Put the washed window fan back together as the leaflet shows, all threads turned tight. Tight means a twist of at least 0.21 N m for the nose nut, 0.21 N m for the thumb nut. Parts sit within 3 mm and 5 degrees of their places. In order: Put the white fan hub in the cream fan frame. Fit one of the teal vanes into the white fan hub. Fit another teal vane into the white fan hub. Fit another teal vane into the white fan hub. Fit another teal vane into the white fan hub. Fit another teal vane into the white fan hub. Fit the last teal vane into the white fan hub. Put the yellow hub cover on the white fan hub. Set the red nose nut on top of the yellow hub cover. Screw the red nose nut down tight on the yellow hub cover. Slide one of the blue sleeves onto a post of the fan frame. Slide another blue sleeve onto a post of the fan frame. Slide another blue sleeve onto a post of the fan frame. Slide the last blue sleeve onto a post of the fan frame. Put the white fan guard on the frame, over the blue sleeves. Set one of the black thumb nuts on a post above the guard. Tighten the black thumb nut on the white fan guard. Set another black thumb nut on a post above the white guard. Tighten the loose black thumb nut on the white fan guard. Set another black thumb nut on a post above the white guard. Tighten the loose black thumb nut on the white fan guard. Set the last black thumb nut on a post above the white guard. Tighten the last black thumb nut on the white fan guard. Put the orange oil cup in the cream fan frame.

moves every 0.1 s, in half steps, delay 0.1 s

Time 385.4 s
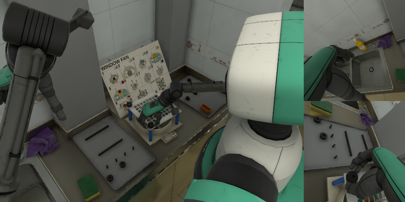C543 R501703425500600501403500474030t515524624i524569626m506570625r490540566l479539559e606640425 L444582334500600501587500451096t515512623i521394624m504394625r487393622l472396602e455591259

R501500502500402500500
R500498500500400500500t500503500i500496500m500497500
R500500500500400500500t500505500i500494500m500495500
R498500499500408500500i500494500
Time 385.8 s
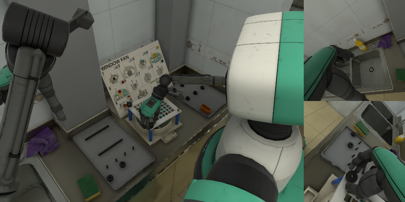C543 R501703426500600501437501422027t515526624i524567626m506568625r490540566l478539560e596642428 L443583334500600501587500451096t515512623i521394624m504394625r487393622l472396602e455591259

R498498499498444501500t500504500i500494500m500495500
Rt500499500i499499500m500495500
R502500499i499499499m500495500
R502500499500508500500t500510498i499493498m500497499l501500499
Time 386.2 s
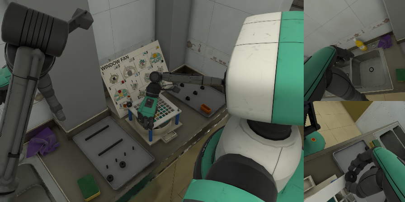C543 R500703425499600500466499406023t515525625i524564626m506563626r490540566l478539560e585644428 L443583334500600501587500451096t515512623i521394624m504394625r487393622l472396602e455591259

R502500499500542500500t502523493i499487496m500493496r500500498l501500497
R501500502499576498500t502527491i498487496m500491495r500500497
R502498499499592498500t504527491i498487496m500490495l501500497
R502498499500596500500t505529490i497485495m499488495r500500497l500500497
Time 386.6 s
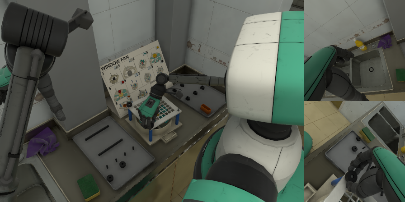C543 R500703426500600500428500431019t514528624i524563626m506563625r491540563l479539557e596642427 L443583334500600501587500451096t515512623i521394624m504394625r487393622l472396602e455591259

R502498499498596501500t505531488i497483494m499486494r500500497e567480492
R501498498498594501500t506532487m499485493l500500498
R501498496498594501500i496482493r500500497l500501498e540514473
R499496496500590500500l500501498
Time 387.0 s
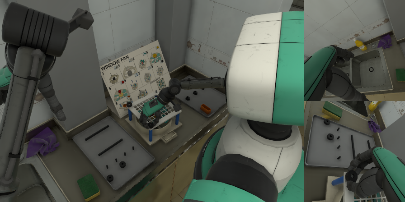C543 R501703426500600500400500492018t513529624i525562626m505563625r491540560l479540554e607640425 L443583334500600501587500451096t515512623i521394624m504394625r487393622l472396602e455591259

R499496498501578502500
R499496498501566502500r499501498l500501498
R500496500500560500500
R498496501500560500500
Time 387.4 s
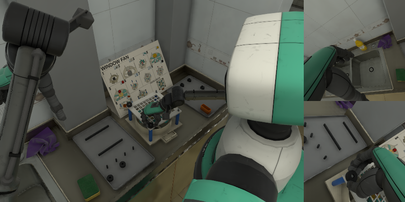C543 R501703425499600500407499537018t513529624i525563626m505563625r490540558l479541552e609649417 L443582334500600501587500451096t515512623i521394624m504394625r487393622l472396602e455591259

R500496500500560500500t508531487r500501499l500501499
R501496502500558500500
R501496502499558498500
R501496502501552498500t509532487r500502499
